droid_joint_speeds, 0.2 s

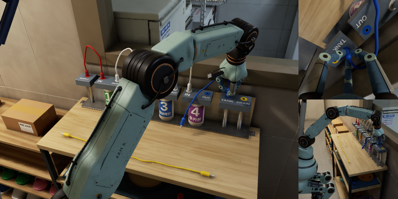R joints 32 26 58 18 73 -48, 582 -273 178, 26 5 -97, 94 23 26, 13, tips 0 -15 148, 12 7 148, -13 7 147. Torso joints 53. Base. Camera -277 -303 718, 76 31 -57, 34 -94 -5

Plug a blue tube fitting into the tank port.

[0.00, 0.00, 0.01, 0.00, 0.00, 0.00, 0.98, 0.000, 0.124, -0.058, -0.127, -0.072, -0.102, 0.116, -0.066, -0.093, 0.000, 0.000, 0.000, 0.00]
